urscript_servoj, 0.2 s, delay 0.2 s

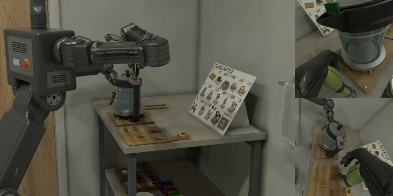R joints 97 67 -83 137 79 -68 41, 379 -165 270, -1 1 -100, 84 54 0, 27, tips 15 26 124, 23 68 125, 6 68 125, -10 40 66, -22 39 59. L joints 54 24 -42 51 85 -74 -38, 573 150 47, -30 -22 -93, -60 80 1, 68, tips 15 12 123, 15 -97 126, 6 -44 74, -10 -40 66, -21 -39 60. Torso joints 453. Base. Camera -842 -1546 623, 67 71 -24, 73 -69 0
servoj([1.6957, 1.1659, -1.4467, 2.3825, 1.3762, -1.1861, 0.7153]) # right
rq_move(184) # right
set_thumb([0.015, 0.026, 0.124]) # right
set_index([0.023, 0.068, 0.125]) # right
set_middle([0.006, 0.068, 0.125]) # right
set_ring([-0.010, 0.040, 0.066]) # right
set_little([-0.022, 0.039, 0.059]) # right
servoj([0.9352, 0.4138, -0.7328, 0.8850, 1.4833, -1.2968, -0.6711]) # left
rq_move(75) # left
set_thumb([0.015, 0.012, 0.123]) # left
set_index([0.015, -0.097, 0.126]) # left
set_middle([0.006, -0.044, 0.074]) # left
set_ring([-0.010, -0.040, 0.066]) # left
set_little([-0.021, -0.039, 0.060]) # left
set_torso([0.453])
set_base([0.000, 0.000, 0.0000])

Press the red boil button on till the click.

servoj([1.6960, 1.1669, -1.4463, 2.3839, 1.3764, -1.1862, 0.7157]) # right
set_ring([-0.010, 0.040, 0.065]) # right
set_little([-0.021, 0.040, 0.059]) # right
servoj([0.9406, 0.4083, -0.7337, 0.8713, 1.4869, -1.3049, -0.6853]) # left
rq_move(81) # left
set_thumb([0.015, 0.011, 0.123]) # left
set_index([0.018, -0.093, 0.126]) # left
set_base([0.000, 0.000, 0.0001])
